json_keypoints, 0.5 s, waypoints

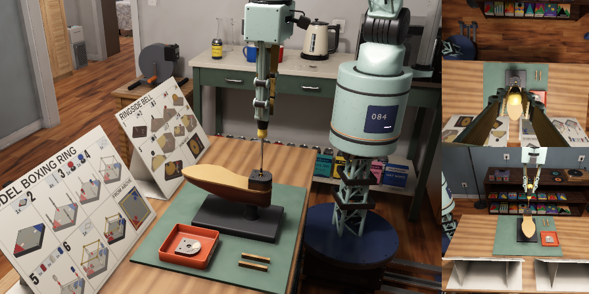R 695 -572 1170, 0 0 -100, 90 -44 0, 32. Base. Camera 1602 -733 1505, -90 5 -43, 6 100 1
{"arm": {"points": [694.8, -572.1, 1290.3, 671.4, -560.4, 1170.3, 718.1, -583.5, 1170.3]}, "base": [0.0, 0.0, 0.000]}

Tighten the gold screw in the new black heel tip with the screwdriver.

{"arm": {"points": [696.3, -571.7, 1285.3, 693.3, -562.1, 1165.3, 699.0, -581.3, 1165.3]}}
